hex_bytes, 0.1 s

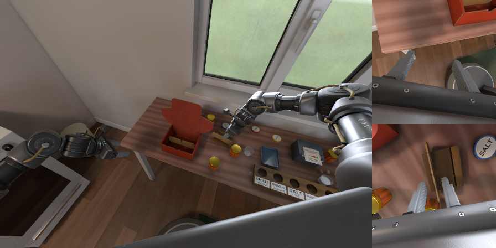R 236 669 480, -21 97 15, 58 0 81, 30. L -314 606 352, 40 82 41, 72 0 -70, 74. Base. Camera 763, 0 77 64, 100 0 0

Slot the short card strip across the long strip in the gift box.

7DE80487C800800800B9A80080080080080080053C800800800
